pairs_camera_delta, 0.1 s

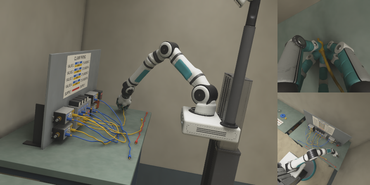R -126 118 2169, -22 62 75, 4 78 -63, 8, tips 0 -21 143, 12 -4 146, 6 5 144, -5 5 144, -11 -4 147. Base. Camera 565, 15 -97 -19

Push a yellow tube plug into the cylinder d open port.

position x=+2 y=-8 z=-2 rotation rx=+5.8 ry=+0.7 rz=+1.1 grip=+6 thumb thumb_x=+0 thumb_y=+16 thumb_z=-9 index index_x=-35 index_y=+12 index_z=-31 middle middle_x=-19 middle_y=-23 middle_z=-26 ring ring_x=+18 ring_y=-23 ring_z=-25 little little_x=+36 little_y=+12 little_z=-32
